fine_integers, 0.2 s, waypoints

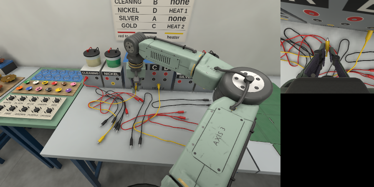R 763 61 873, 13 3 -99, 11 -99 -2, 11. Base. Camera 240 5 1301, 75 5 -66, 6 -100 0
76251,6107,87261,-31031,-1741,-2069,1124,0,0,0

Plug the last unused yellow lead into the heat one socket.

78359,6039,85961,-31200,-825,-3051,0,1,-5,-1
